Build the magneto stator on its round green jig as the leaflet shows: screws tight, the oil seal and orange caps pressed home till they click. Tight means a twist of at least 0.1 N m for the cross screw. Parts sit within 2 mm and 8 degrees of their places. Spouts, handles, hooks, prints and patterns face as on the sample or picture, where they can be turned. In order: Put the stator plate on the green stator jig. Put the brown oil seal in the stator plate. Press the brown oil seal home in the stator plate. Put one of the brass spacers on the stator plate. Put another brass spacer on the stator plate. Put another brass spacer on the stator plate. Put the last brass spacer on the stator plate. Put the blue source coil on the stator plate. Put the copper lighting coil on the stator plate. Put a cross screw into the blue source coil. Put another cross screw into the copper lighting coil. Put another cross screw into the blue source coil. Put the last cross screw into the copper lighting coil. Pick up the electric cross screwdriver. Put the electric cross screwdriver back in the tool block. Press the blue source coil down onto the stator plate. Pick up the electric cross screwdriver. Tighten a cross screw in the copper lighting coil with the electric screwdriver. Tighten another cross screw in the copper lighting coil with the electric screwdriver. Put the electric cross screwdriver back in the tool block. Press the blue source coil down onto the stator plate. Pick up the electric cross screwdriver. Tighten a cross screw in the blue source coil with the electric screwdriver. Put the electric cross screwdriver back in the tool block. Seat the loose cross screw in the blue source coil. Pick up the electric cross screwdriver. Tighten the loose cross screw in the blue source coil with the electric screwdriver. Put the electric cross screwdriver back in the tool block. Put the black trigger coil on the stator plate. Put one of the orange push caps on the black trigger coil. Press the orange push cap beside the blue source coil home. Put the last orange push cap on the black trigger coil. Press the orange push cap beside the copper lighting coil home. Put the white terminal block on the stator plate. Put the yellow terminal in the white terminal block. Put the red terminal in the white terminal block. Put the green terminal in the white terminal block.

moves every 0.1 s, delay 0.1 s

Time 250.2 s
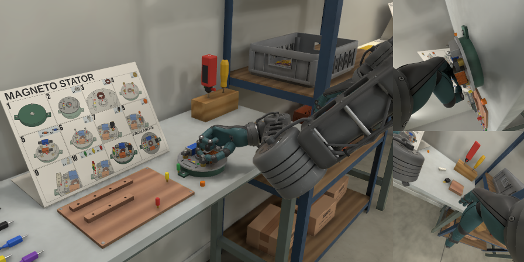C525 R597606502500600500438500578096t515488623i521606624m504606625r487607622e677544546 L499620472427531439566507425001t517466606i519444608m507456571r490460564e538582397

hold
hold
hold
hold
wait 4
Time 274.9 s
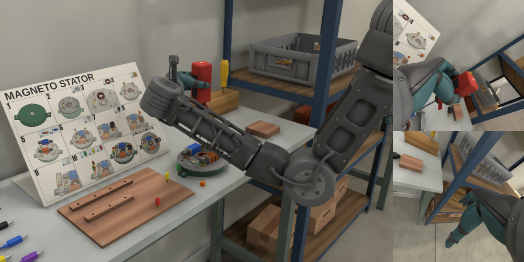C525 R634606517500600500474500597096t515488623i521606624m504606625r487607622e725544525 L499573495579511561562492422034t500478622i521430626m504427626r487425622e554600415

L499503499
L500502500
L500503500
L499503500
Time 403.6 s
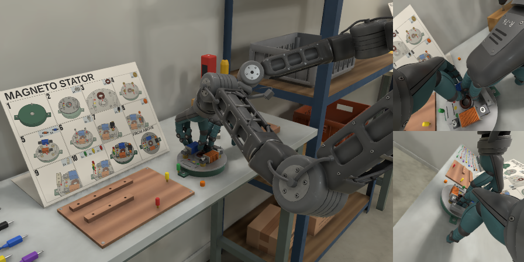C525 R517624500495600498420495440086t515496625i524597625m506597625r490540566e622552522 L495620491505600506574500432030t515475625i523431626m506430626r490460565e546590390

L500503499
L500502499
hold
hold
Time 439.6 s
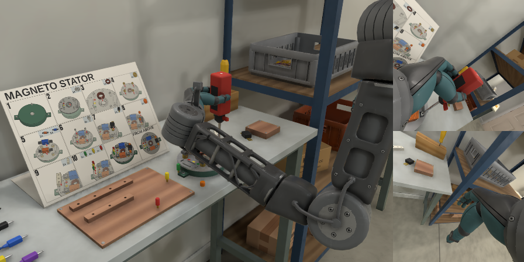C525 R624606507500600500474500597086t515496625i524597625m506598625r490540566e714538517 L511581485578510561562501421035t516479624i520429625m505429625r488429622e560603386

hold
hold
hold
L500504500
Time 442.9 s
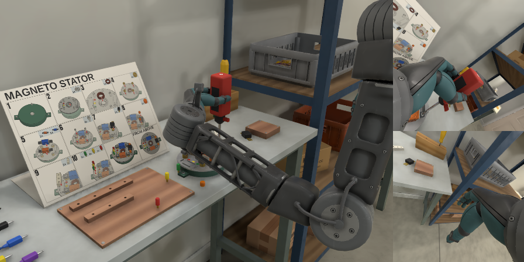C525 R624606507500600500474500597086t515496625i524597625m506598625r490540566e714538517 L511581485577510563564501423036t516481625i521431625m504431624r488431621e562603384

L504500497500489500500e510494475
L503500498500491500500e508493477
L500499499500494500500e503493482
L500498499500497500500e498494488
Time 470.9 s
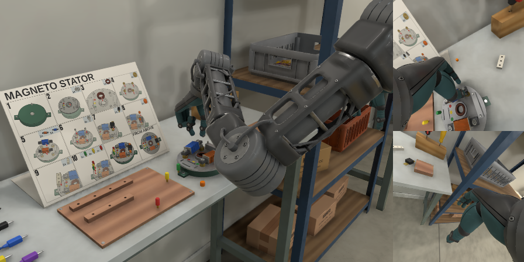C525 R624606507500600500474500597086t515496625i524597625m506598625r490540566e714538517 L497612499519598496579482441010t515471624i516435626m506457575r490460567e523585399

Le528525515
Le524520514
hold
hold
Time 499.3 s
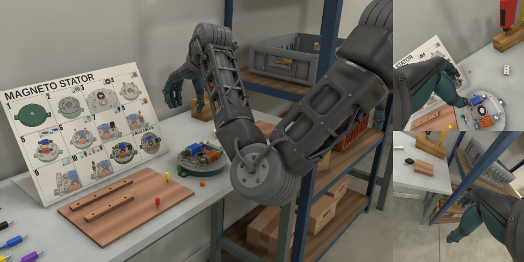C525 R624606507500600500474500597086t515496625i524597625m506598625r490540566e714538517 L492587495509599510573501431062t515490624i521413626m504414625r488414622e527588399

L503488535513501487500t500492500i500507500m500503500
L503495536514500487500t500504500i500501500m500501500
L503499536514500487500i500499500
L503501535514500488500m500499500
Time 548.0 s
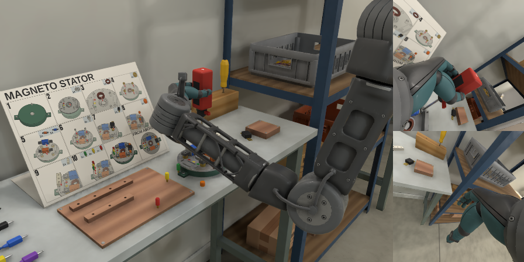C525 R624606507500600500474500597086t515496625i524597625m506598625r490540566e714538517 L500580495573510567568496427035t513477623i521427626m505425627r488424622e554603397

hold
hold
hold
hold
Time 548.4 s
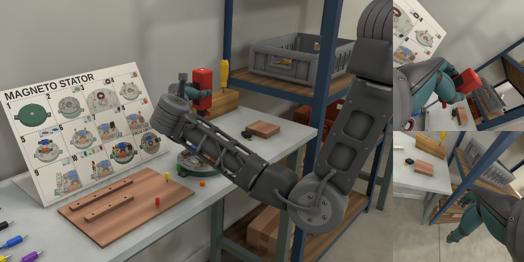C525 R624606507500600500474500597086t515496625i524597625m506598625r490540566e714538517 L500580495573511568568496427035t513477623i521427626m505426626r488425622e554603397

L502505499t504455479m499514496
hold
hold
hold
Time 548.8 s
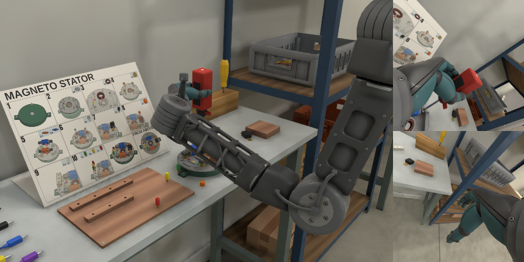C525 R624606507500600500474500597086t515496625i524597625m506598625r490540566e714538517 L500580495572511569569496428036t513478624i521428625m505427626r488426622e555603397

L503503499499496499500
L504501498499491499500e514502489
L505500497499489499500e513500480
L504500498499490499500e509498477
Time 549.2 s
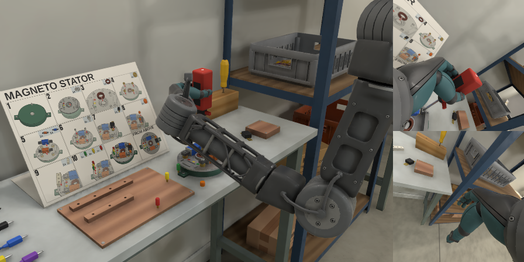C525 R624606507500600500474500597086t515496625i524597625m506598625r490540566e714538517 L501580495565511575576496435035t511478623i520428625m504426626r488425622e559604393

L502499499500493499500e503497481
L501498500500497500500
L500497500e497498494
L500496500e497498496
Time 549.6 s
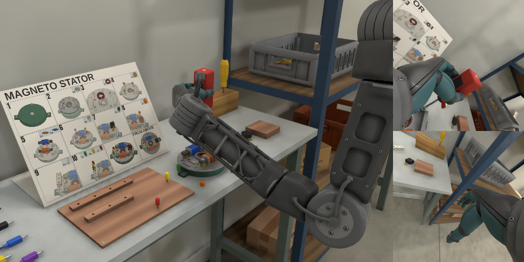C525 R624606507500600500474500597086t515496625i524597625m506598625r490540566e714538517 L501580494559511580581495441035t510477623i520428625m504426626r488424622e560603387

L500497500
hold
hold
L500498500t507458482i500524493m501513497
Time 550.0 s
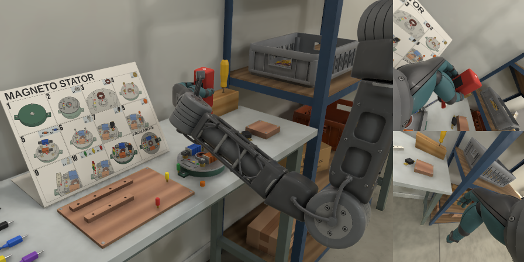C525 R624606507500600500474500597086t515496625i524597625m506598625r490540566e714538517 L501579494559511580581495441035t510477623i520428625m504426626r488424622e559603387

L500497500t506460483i500522494
L499495500t506461484m500512497
L499494500t506462485i500521494m500512497
L500493500t506463485
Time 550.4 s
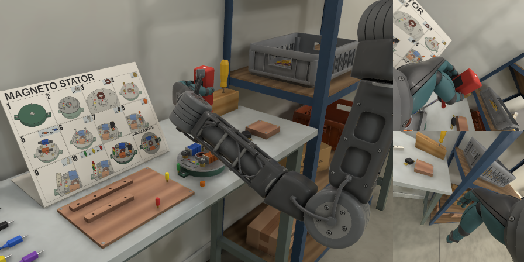C525 R624606507500600500474500597086t515496625i524597625m506598625r490540566e714538517 L501578494559511580581495441036t510477623i520427626m504425627r488424622e558603387

L500493500t506464486r500506499
L500495500
hold
Li499520495
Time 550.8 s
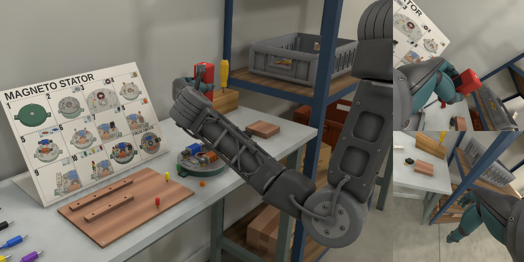C525 R624606507500600500474500597086t515496625i524597625m506598625r490540566e714538517 L501576494559511580581495441036t510477623i521427626m504425627r487424622e558602387

hold
L499499500t506465487
hold
hold
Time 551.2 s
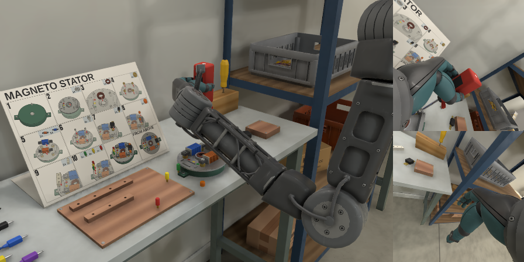C525 R624606507500600500474500597086t515496625i524597625m506598625r490540566e714538517 L501576494559511580581495441036t511477623i520427626m504425627r487424622e558602387

hold
L500487501
L500475502
L500468508500500500500
L500470516
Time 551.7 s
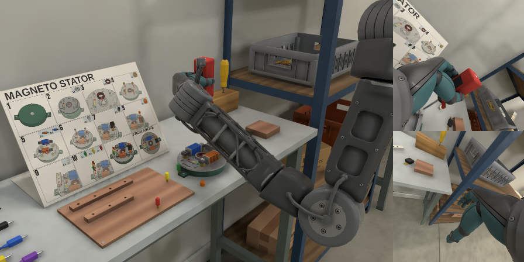C525 R624606507500600500474500597086t515496625i524597625m506598625r490540566e714538517 L501569495559511580581495441036t511477623i520427626m504425627r487424622e554601387

L502480530500501500500
L503491540
L503497546500502500500
L504499546
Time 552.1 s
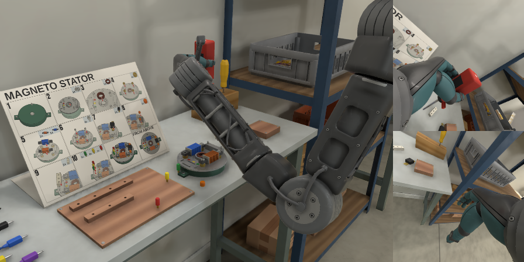C525 R624606507500600500474500597086t515496625i524597625m506598625r490540566e714538517 L502562509560511579580495440036t511477623i520427626m504425627r487424622e545600398

L504500546500501500500
L504500546500501500500
L503499546500502500500
L503499546500502500500
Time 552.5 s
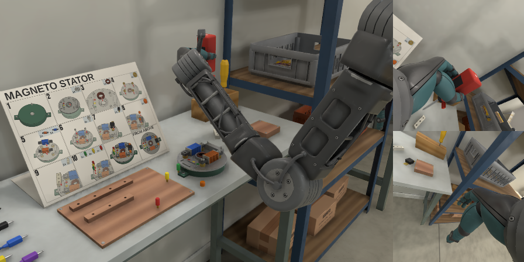C525 R624606507500600500474500597086t515496625i524597625m506598625r490540566e714538517 L504562526562511578578495438036t511477623i520427626m504425627r487424622e541598408

L503500546
L504500546500501500500
L504499546500502500500
L504499547
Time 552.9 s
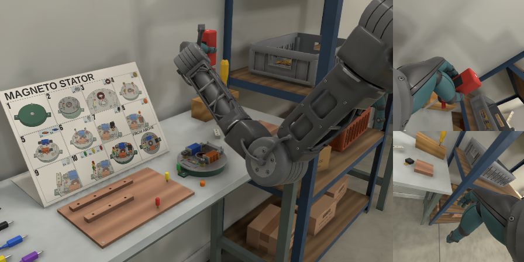C525 R624606507500600500474500597086t515496625i524597625m506598625r490540566e714538517 L505562548564510576576494436036t511477623i520427626m504425627r487424622e538593428

L504499547500501500500
L504500546500501500500
L503503543500501500500
L503508539500501500500
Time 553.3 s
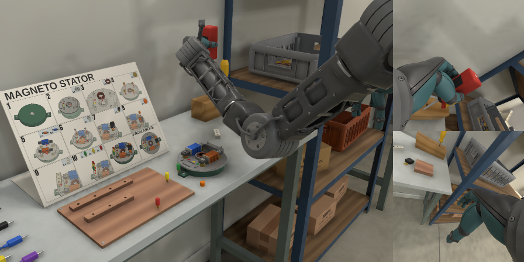C525 R624606507500600500474500597086t515496625i524597625m506598625r490540566e714538517 L507562568566510574575494434036t511477623i520427626m504425627r487424622e538585444

L502515526
L501519513
L500515503
hold
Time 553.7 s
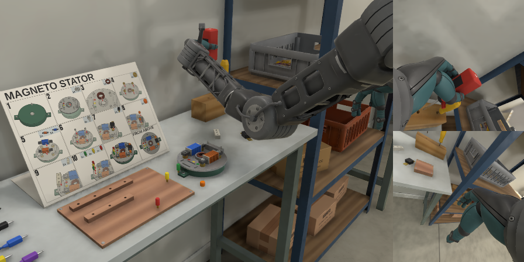C525 R624606507500600500474500597086t515496625i524597625m506598625r490540566e714538517 L508569577567510574574494433036t511477623i520427626m504425627r487424622e540583449

hold
hold
hold
hold
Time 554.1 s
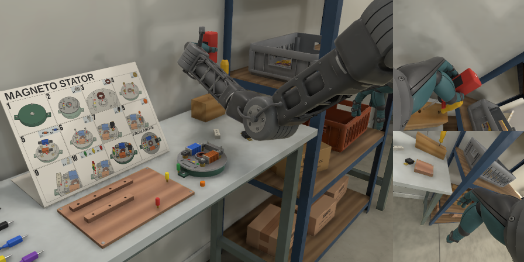C525 R624606507500600500474500597086t515496625i524597625m506598625r490540566e714538517 L508570577567510574574494433036t511477623i520427626m504425627r487424622e540583449

hold
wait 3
L500504501500499501500
L500510501
L500513500500499500500
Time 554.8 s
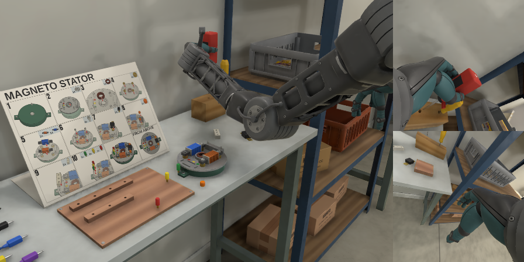C525 R624606507500600500474500597086t515496625i524597625m506598625r490540566e714538517 L508571577566511574575495434036t511477623i520427626m504425627r487424622e540583449

L500511500
L499511500
L499511501
L499508500
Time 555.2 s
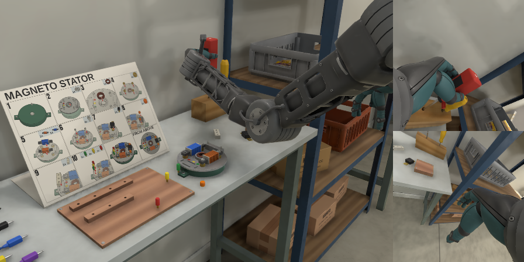C525 R624606507500600500474500597086t515496625i524597625m506598625r490540566e714538517 L508576577566510575575494435036t511477623i520427626m504425627r487424622e542584449

L500502500
hold
hold
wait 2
L500506500
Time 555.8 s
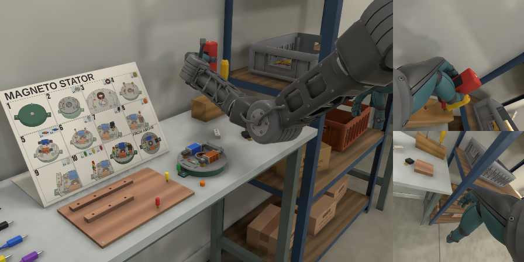C525 R624606507500600500474500597086t515496625i524597625m506598625r490540566e714538517 L508578577566510575575494435036t511477623i520427626m504425627r487424622e542584449

L500514500t504465487i501521495m500512497r501506498
L500520500
L500520501
L500517501
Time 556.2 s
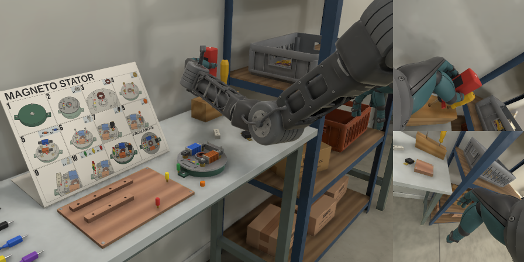C525 R624606507500600500474500597086t515496625i524597625m506598625r490540566e714538517 L508585577566510575575494435036t511477623i521427626m504425627r488424622e543585449

L499513500r500505499
L499508500
L499505500
L500501501500500501500
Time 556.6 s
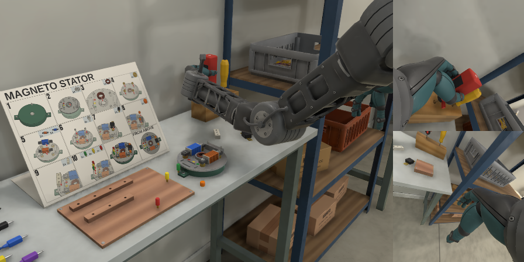C525 R624606507500600500474500597086t515496625i524597625m506598625r490540566e714538517 L508590577565510575576494435036t511477623i521427626m504425627r488424622e544585450

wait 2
L499500500
Lt503473491i499516496m500509498r500503499
Lt501491498i500505499m500503499r500501500
L500501500t500501500i500499500m500499500r500499500
Lt500503500i500497500m500497500r500497500
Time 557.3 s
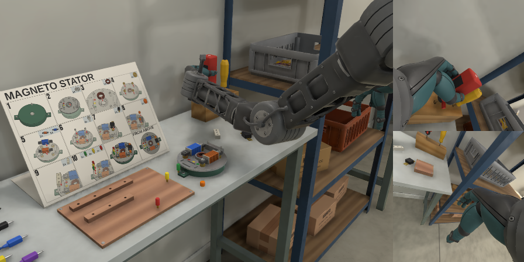C525 R624606507500600500474500597086t515496625i524597625m506598625r490540566e714538517 L508590577565511575576495435038t511479623i521426626m504425627r488423622e544585450

Lt500504500i500495500m500495500r500495500
Lt502513500i500488499m500488499r500488500
Lt503511501i500492499m500493499r500493500
Lt503507501m500497499r500499500
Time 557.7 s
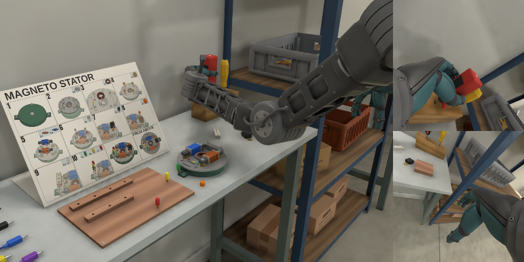C525 R624606507500600500474500597086t515496625i524597625m506598625r490540566e714538517 L508590577565511575576495435059t513489624i521416625m504415626r488413622e544585450

Lt502501500i500501500
Lt501499500i500501500
Lm500501500
hold
L499499499
L494500493
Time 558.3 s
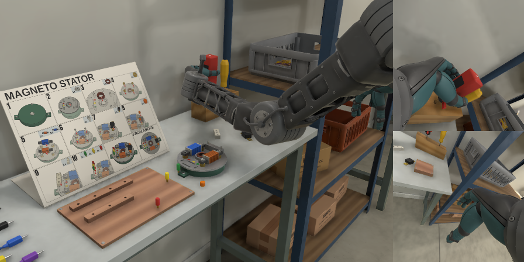C525 R624606507500600500474500597086t515496625i524597625m506598625r490540566e714538517 L508590577565511575576495435059t515490624i521417625m504416626r488416622e544585450

L487500486
L483500481
L482500479
L483500481
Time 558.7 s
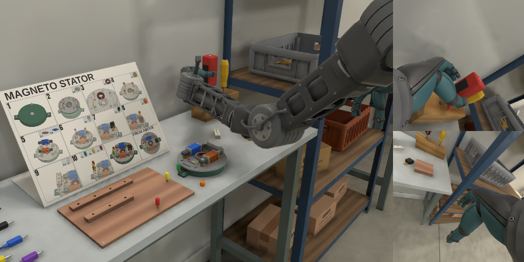C525 R624606507500600500474500597086t515496625i524597625m506598625r490540566e714538517 L502590571565511575576495435059t515490624i521417625m504416626r488416622e542587445

L486501485
L492500492
hold
hold
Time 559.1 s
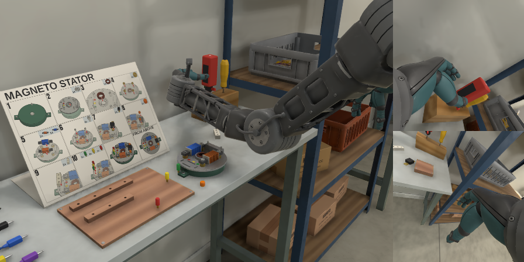C525 R624606507500600500474500597086t515496625i524597625m506598625r490540566e714538517 L497590566565511575576495435059t515490624i521417625m504416626r488416622e540587443

hold
Lt500502501i499497501m500505498r500501499
Lt500509501i498489501m500519489r500515495
Lt500516500i496483499m502537468r501536479
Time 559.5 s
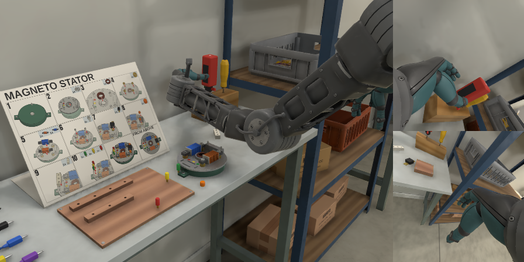C525 R624606507500600500474500597086t515496625i524597625m506598625r490540566e714538517 L497590566565511575576495435060t515493625i520412626m504424622r488421620e540587443

Lt500518498i495483497m502533460r502541456
Lt501513498m502518463r503526453
Li498495499r501508471
hold
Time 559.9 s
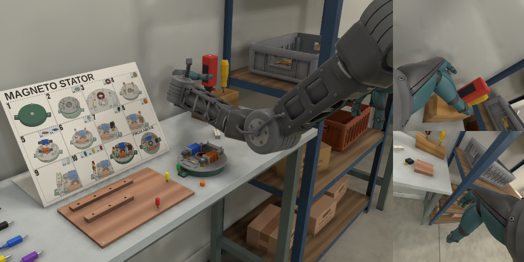C525 R624606507500600500474500597086t515496625i524597625m506598625r490540566e714538517 L497590566565511575576495435071t515512623i515395623m506457577r490461571e540587443

Lt500501500m500500497r500499495
hold
L500498499t500490502i500505502
L499488497499501501500t500488502i500511502
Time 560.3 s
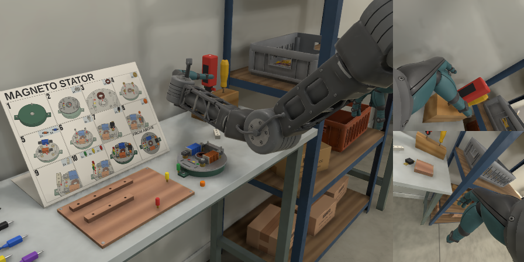C525 R624606507500600500474500597086t515496625i524597625m506598625r490540566e714538517 L498590566565511575576495435072t515512623i515395624m506457574r490460566e540587443

L498479494498504502500t500486501i500511501
L496479488497508506500i500512496
L494486481496512509500i500510491
L494493478495513511500i501513482
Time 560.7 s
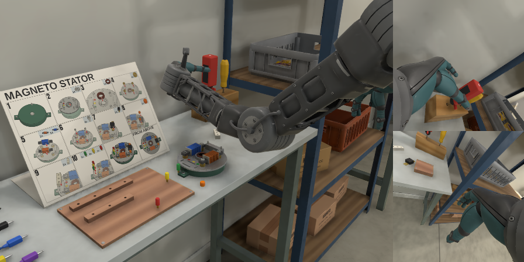C525 R624606507500600500474500597086t515496625i524597625m506598625r490540566e714538517 L496582561572519567569498427046t515496626i515413622m506457574r490460566e534585440

L494497478494514511500t500500497i501511486
L494498478494514511500t500495493i501510492
L494498478494514511500t500490486i501510499
L494499478494514511500t500489484i501512500
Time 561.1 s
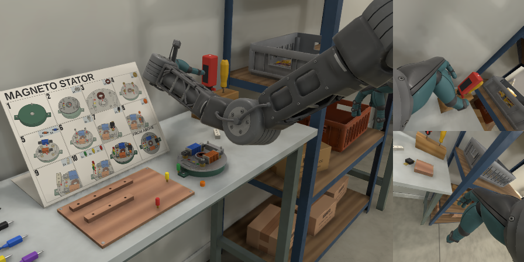C525 R624606507500600500474500597086t515496625i524597625m506598625r490540566e714538517 L494582551579537549553501415033t516490618i517428608m506457574r490460566e526579437

L495498478494514511500t501491488i501505500
L495498479494514511500t501491494i501505499
L495498479494514510500t501490498
L494498478495514510500t501489500i500503500
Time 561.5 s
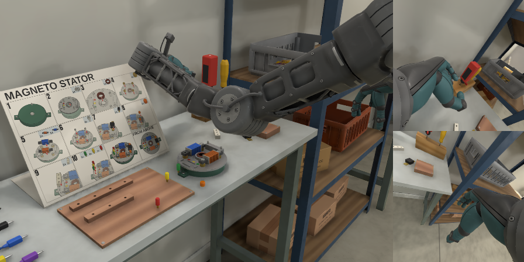C525 R624606507500600500474500597086t515496625i524597625m506598625r490540566e714538517 L492582541580553529534501406017t517478606i518435608m506457574r490460566e519572437

L495498478495514511500t501492500
L496498478495514511500t500498499i501506498m500500499r500500499
L496498478497514511500t500500499i500501500m500500501r500501500
L496499478499514512500t500499500m500500501r500500501
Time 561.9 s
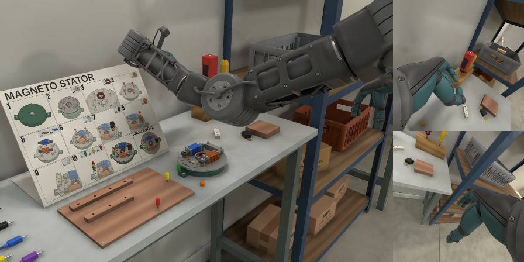C525 R624606507500600500474500597086t515496625i524597625m506598625r490540566e714538517 L490581531574567510514499401008t517471606i518439607m506457574r490460566e515566436

L496498478502514512500t501493498i501506498m500500499r500500499
L497498478503513512500t501498500i500499500m500499500r500499500
L497499478503513511500
L497499477503514511500t500502501m500500501r500500501
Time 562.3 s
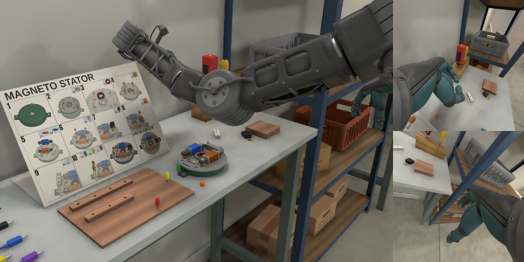C525 R624606507500600500474500597086t515496625i524597625m506598625r490540566e714538517 L488581521561579499495504400005t518468606i518438607m506456574r490459566e512565431

L497499477503514511500
L497499477503514512500
L497501477503514512500
L497502477503514511500
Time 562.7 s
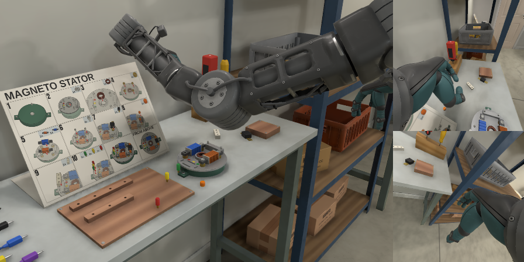C525 R624606507500600500474500597086t515496625i524597625m506598625r490540566e714538517 L486581511545589492473505404007t518469606i518437608m506457574r490460566e510564425

L497506477503514511500
L497511476503514512500
L498517477503513511500
L498525481502511509500
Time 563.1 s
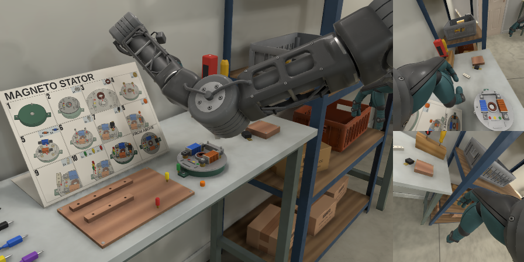C525 R624606507500600500474500597086t515496625i524597625m506598625r490540566e714538517 L485586501527596490454503411007t518469606i518437608m506457574r490460566e509566417

L499530486501508507500
L500531492501505504500
L500530496
L500530499
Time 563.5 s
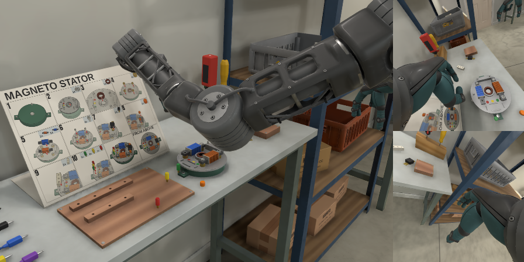C525 R624606507500600500474500597086t515496625i524597625m506598625r490540566e714538517 L484599496519598489447501415007t518469606i518437608m506457574r490460566e510569413

L500529500
L500529500
L500529500
L501529500
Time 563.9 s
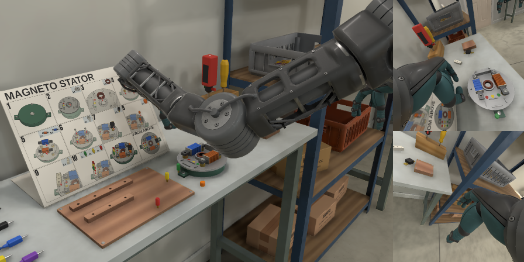C525 R624606507500600500474500597086t515496625i524597625m506598625r490540566e714538517 L484612496520597489447501415007t518469606i518437608m506457574r490460566e513573413

L500528500
L500526500
L500523500
L500514500
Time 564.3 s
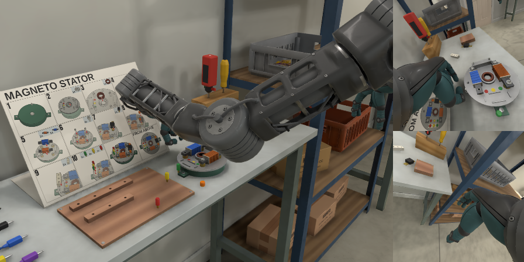C525 R624606507500600500474500597086t515496625i524597625m506598625r490540566e714538517 L484623496520597489447501415007t518469606i518437608m506457574r490460566e515575414

hold
hold
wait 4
L500503500
L500507499
